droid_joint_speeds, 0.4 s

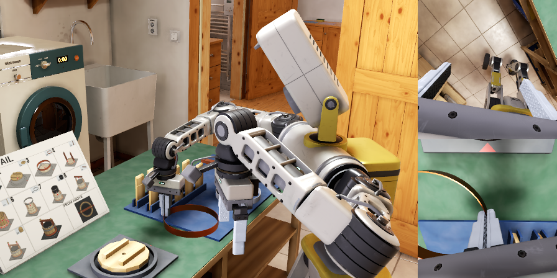R joints 76 68 -86 111 -98 84 -18, 397 -306 901, -1 0 -100, 88 -48 -1, 2. L joints 117 62 -82 118 -62 111 -118, 330 247 1151, 0 0 -100, 0 -100 0, 110. Torso joints 421. Base. Camera 537 1050 1638, -18 -92 -34, -98 19 2

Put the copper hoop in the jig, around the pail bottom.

[0.06, -0.62, 0.14, -0.64, 0.00, 0.19, 1.76, 1.00, 0.00, 0.00, 0.00, 0.00, 0.00, 0.00, 0.00, 0.00, 0.000, 0.000, 0.000, 0.000]
